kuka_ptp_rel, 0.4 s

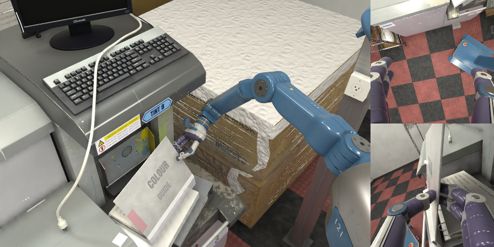R joints 109 62 62 50 -76 -27, 547 -491 936, 58 74 -34, 65 -68 -35, 0, tips 0 -1 143, 12 14 146, -12 13 146. L joints 172 8 77 2 -84 26, 530 246 1358, 18 -17 -97, -87 -48 -7, 126, tips 0 75 145, 12 -74 147, -12 -74 147. Torso joints 764. Camera 540 389 1938, -1 -73 -69, -100 3 -1

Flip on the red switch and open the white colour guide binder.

R: PTP_REL {A1 5.91, A2 4.35, A3 5.67, A4 -7.58, A5 0.86, A6 -14.36}
